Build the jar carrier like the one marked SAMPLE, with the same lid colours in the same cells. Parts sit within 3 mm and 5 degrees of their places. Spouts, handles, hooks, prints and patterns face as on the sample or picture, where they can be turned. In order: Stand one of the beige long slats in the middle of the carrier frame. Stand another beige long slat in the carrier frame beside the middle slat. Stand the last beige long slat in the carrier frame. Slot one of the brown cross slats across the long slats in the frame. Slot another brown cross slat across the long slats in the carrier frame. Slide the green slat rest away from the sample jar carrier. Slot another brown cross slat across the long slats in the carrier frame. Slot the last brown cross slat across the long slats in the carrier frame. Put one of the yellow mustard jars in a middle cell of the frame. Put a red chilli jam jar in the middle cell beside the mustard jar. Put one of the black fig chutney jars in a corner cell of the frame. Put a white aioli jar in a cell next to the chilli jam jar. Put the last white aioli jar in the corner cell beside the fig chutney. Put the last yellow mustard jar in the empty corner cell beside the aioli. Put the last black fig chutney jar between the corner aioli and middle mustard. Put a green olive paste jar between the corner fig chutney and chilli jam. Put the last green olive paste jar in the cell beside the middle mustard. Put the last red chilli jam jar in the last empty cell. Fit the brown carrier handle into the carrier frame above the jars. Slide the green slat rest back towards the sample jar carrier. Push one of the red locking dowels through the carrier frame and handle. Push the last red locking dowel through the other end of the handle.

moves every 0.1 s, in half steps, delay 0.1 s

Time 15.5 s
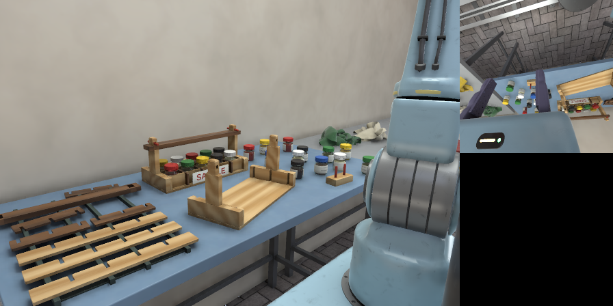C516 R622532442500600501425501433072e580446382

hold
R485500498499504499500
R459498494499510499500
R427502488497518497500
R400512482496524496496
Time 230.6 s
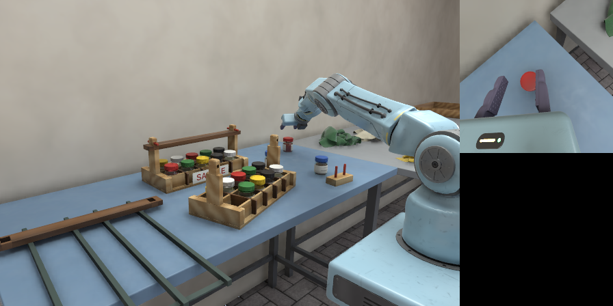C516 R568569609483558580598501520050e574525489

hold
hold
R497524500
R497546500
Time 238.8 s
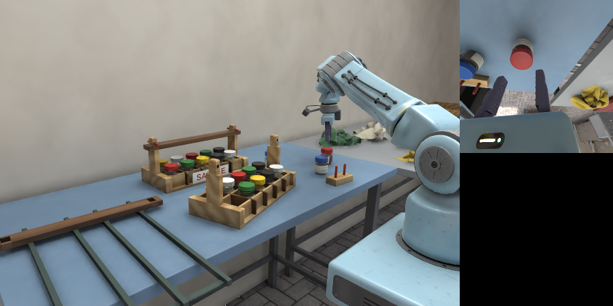C516 R594570565511599500534496594051e576508485

R501506499487496480500
R501504499493498490500
hold
R500500500
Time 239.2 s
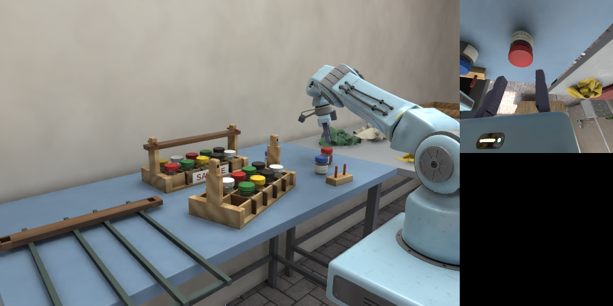C516 R595571565524597493532499595051e577516488

hold
R500506500
R499524499
R497542500
R497546500499500501500
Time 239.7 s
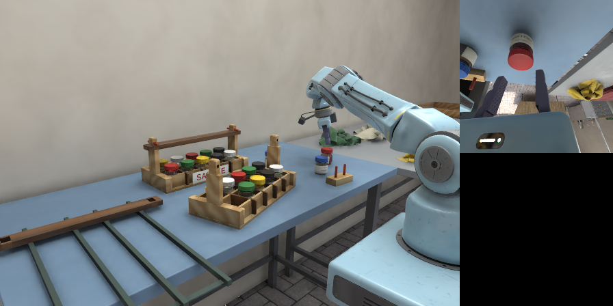C516 R594575565523597493532499595051e576517488

R497540500
R499530496500500500500
R497520494
hold
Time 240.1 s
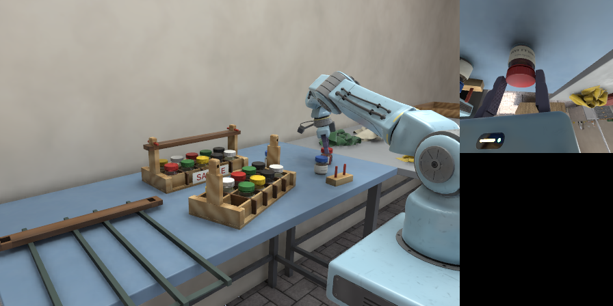C516 R594583564523597492532500595051e574521488

R500502500
hold
hold
R500500500500500500460
R500500500500500500460
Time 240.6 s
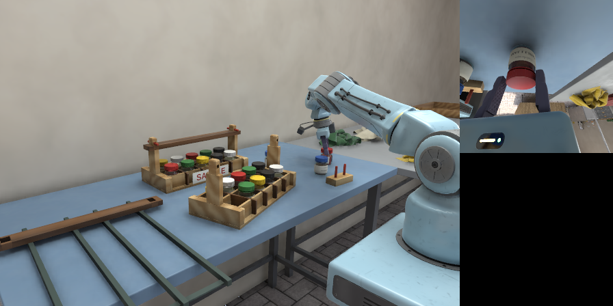C516 R594583564523597492532500595051e574521488

R500500500500500500460
R500500500500500500460
R500500500500500500490
R500500500500500500490
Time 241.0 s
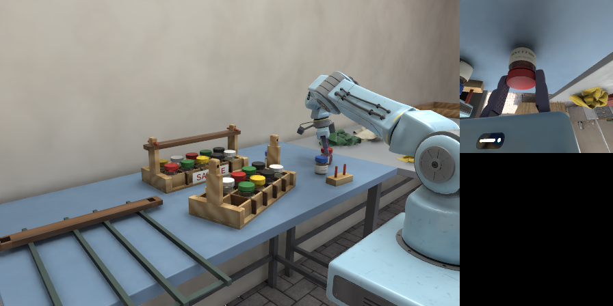C516 R594583564523597492532500595044e574521488

R500496500500500500490
R500476500
R500454497
R504446486500504500500
R503448473501508501500
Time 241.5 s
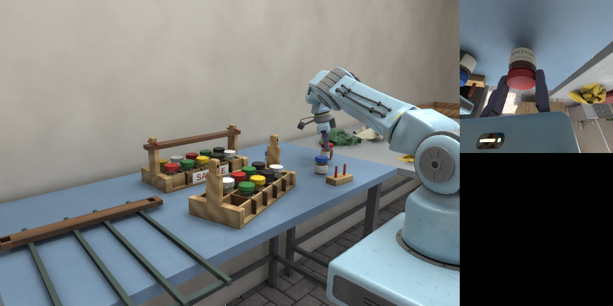C516 R594576563523597492533500594044e574516487

R491452451506520503500
R478458431507532502500
R463462415510544502500
R450466405511552503500
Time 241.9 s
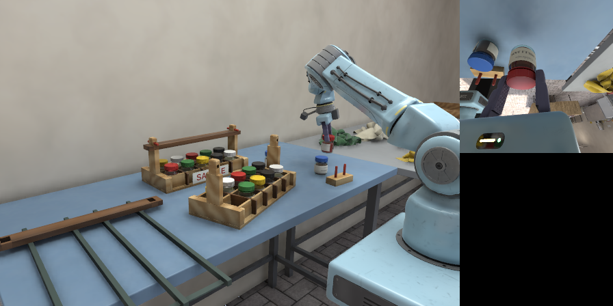C516 R591567551520598493549496587044e566504479

R438470402511558506500
R433474402511560506500
R431478406510562508500
R428480406508562509500
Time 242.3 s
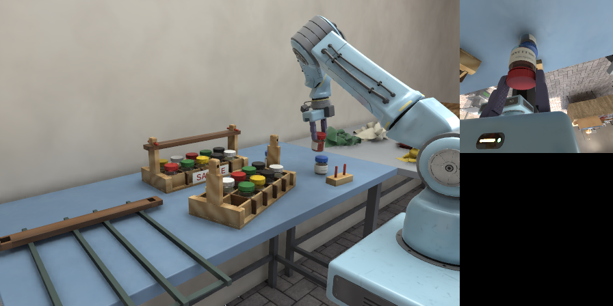C516 R578562530512599495582493557044e551488461

R430484407507560507500
R427486407507562507500
R425486408504562507500
R425488411502562509500e466472409
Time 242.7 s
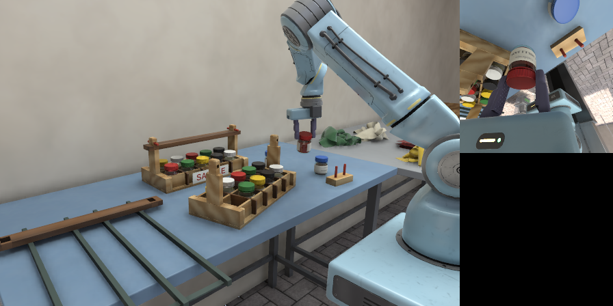C516 R560558507503600496600497508044e539476437

R425490411502562509500
R425492411502560509500
R427492413501560510500
R426494416498560510500
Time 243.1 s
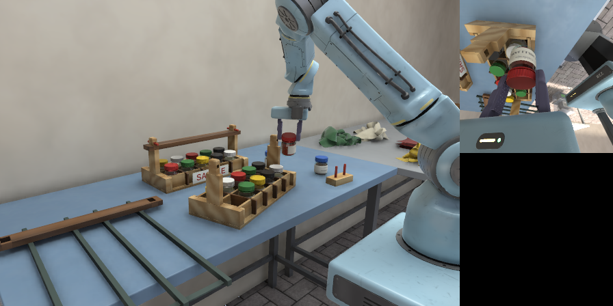C516 R544556487494600498592504462044e535471416

R424496415498562510500
R421498412497562508500e492494408
R424500415495560510500e494498413
R425502417494560511500e498496418
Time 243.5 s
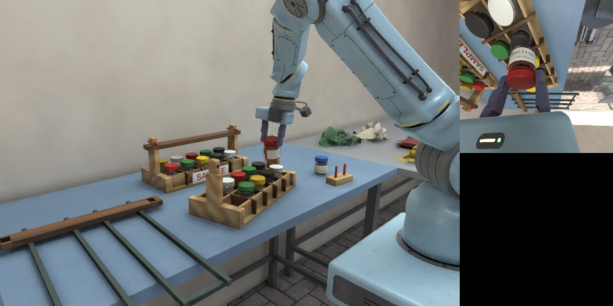C516 R527556469487599499565508424044e533469396

R422504414492562512500e503498419
R424508415491560511500
R423514418491558511500
R426518418491558511500
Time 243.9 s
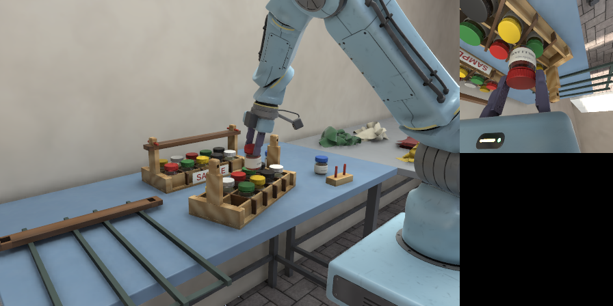C516 R510558450478598501524506403044e534469379

R435528432491550511500
R452540449491536508500e483526464
R472546472494522505500e477528480
R491544490
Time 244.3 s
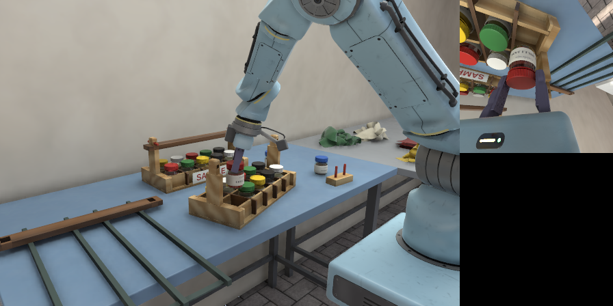C516 R500565438473596501496500400044e533473371

R500530500500502500500
R501512501
hold
hold
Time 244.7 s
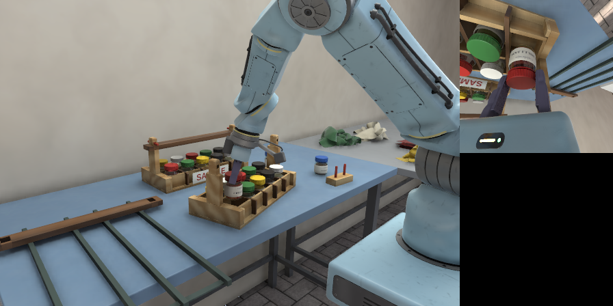C516 R500570438473596502494500400044e529476371

R500500500
R501512499
R504528496500502500500
R503536497
R501538499
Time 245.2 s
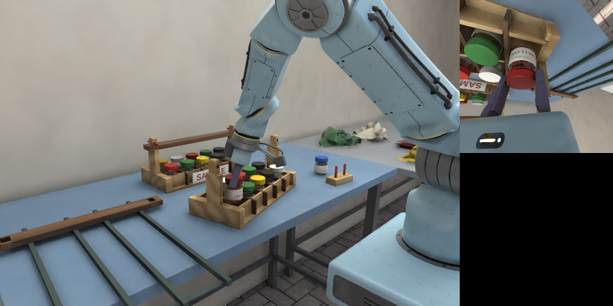C516 R500573437473596502494500400044e528477372

R500532500
R500522500
R500516500
R500512500e490514498
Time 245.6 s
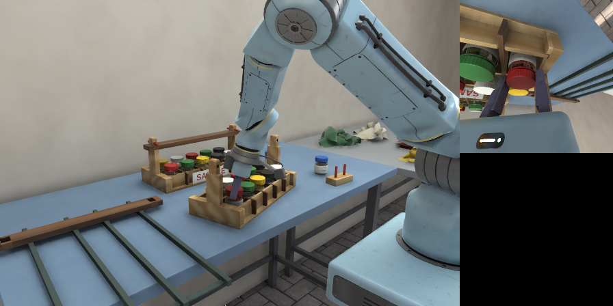C516 R500580437473596502493500400044e525481373

R500506500
hold
hold
R500502500499500499510
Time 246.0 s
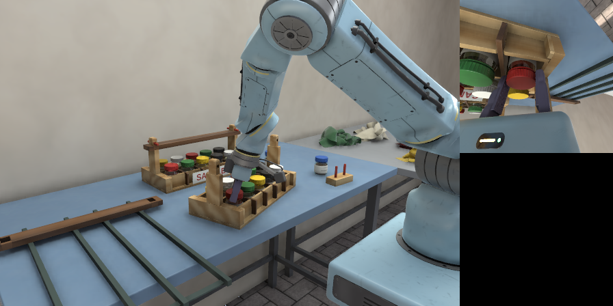C516 R500582437473596502493500400044e523483373

R500502500499500499506
hold
hold
R500500497
R499498496
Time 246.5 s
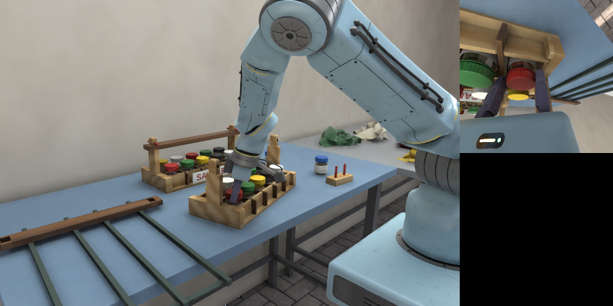C516 R500582437474597501493500400050e523483373

R499488496
R500470497
R500450500
R500434500e536462486
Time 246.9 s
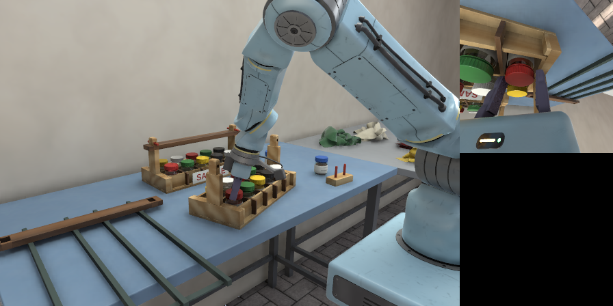C516 R500577436474597501493500400050e527478372

R499420499e543458482
R499408499e550454484
R485418498500496500500e542466487
R464442490500488500500
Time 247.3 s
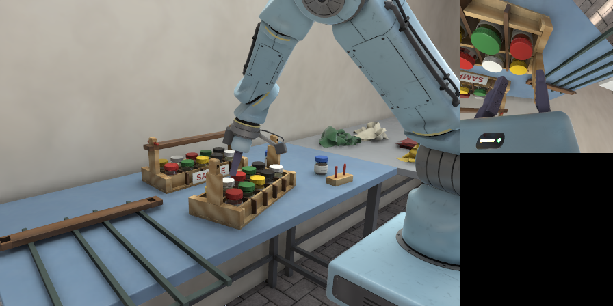C516 R499559436474596501494500400050e537470368

R433474480501480499500
R405498475500472497500
R388518472499468499500
R387530473500466500500
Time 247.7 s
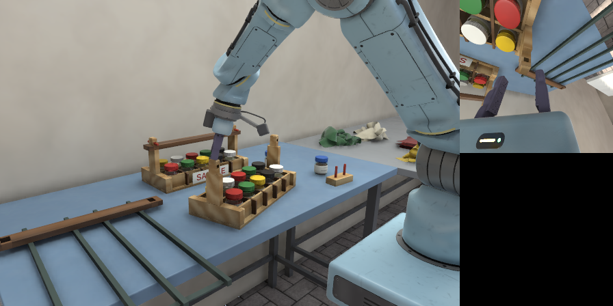C516 R486554432475597498508500400050e535472368

R387538473500466500500e441560518
R387544476499468501500e438566524
R388546480499470501497
R390548483499470501500
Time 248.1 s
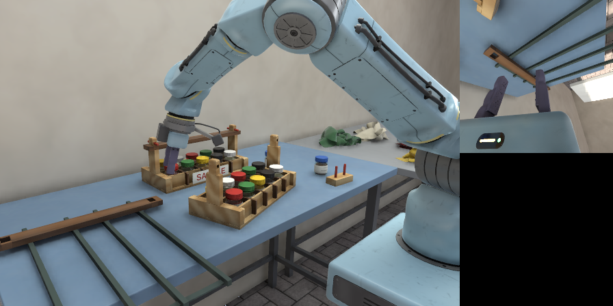C516 R458562426477597491535500406050e519488375

R392550487499470501500
R394550493498474504500
R402548499498478504500
R419544506498482504500
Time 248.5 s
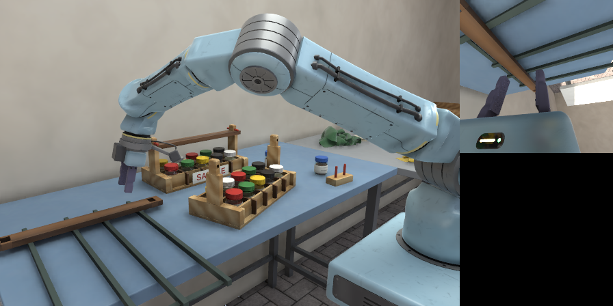C516 R437571423479597487553500415047e511500383

R430538512498484504500
R445532517499490501500
R459526521499496501500
R477516516
